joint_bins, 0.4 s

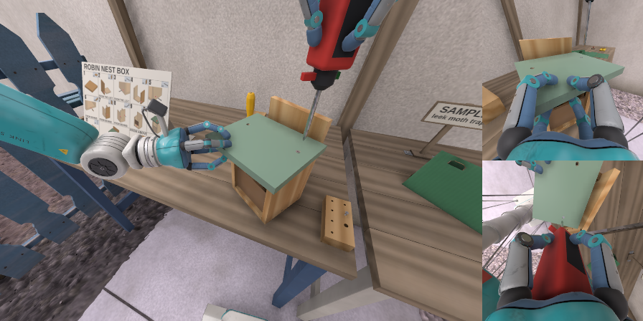R joints 92 33 -68 98 -83 93 -29, 408 -40 1227, -1 2 -100, 39 -92 -2, 34, tips 0 -25 122, 22 0 122, 0 23 122, -26 0 122. L joints 52 54 -101 99 -120 -41 -48, 411 104 1046, 36 -93 -1, -66 -27 70, 17, tips 0 18 122, 19 0 122, 0 -13 123, -13 0 122. Torso joints 643. Base. Head 12 42. Camera 158 18 1244, 73 16 -67, 21 -98 0

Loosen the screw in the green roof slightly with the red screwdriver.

128 134 129 155 131 126 175 39 128 128 128 128 128 128 128 128 128 128 128 128 128 128 128 128 128 128 128 4 128 128 128 128 128 128 128 128 128 128 128 128 128 128 128 128 128 128
